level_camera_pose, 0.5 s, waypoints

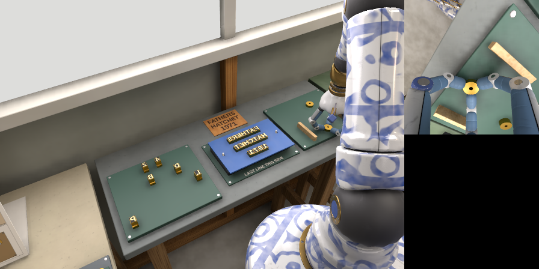R 361 665 685, 0 100 -1, -57 0 82, 22, tips 0 -20 132, 16 9 132, -15 9 132. Base. Camera 665, -4 69 72, 100 6 0
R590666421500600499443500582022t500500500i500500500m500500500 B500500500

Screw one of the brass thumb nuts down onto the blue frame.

R590660421500600499443500582007t500504497i493496497m506497496
